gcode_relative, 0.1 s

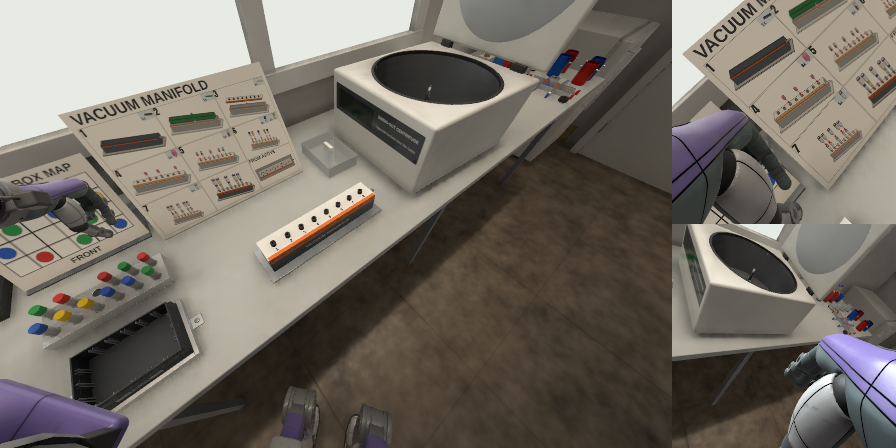R 358 -352 1115, 0 0 -100, 100 0 0, 96, tips 15 -12 123, 21 106 124, 4 106 125, -13 107 122. L 323 490 902, 0 0 -100, -86 -50 0, 6, tips 15 -32 123, 16 -61 124, 6 -43 74, -10 -40 65. Base. Head 12 54. Camera 173 15 1249, 57 12 -81, 21 -98 0

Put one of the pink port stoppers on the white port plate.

T2 G91 G1 X-16.3 Y20.4 Z-3.8 A0.4 B0.3 C-1.2 S12.1
